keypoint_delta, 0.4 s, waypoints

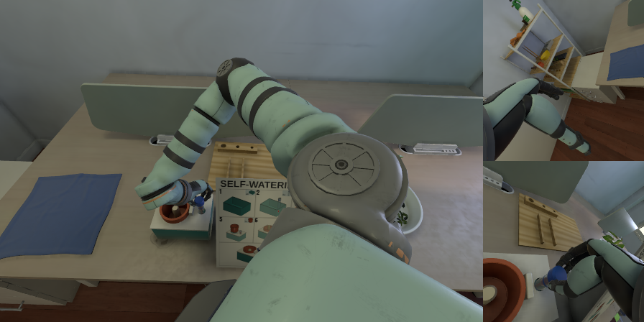R -113 580 349, -1 100 4, 73 -2 69, 22, tips 13 21 104, 19 55 105, 3 55 105. L -546 90 -186, 0 100 0, 80 0 -59, 81, tips 13 10 103, 18 -89 104, 3 -90 105. Base. Head -54 48. Camera 1482, 2 75 66, 100 -3 0

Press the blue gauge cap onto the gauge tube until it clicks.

R500504500510500510489500491t503528489i498481493m501491496 L500500500500500501500500500 B500500501 E501500
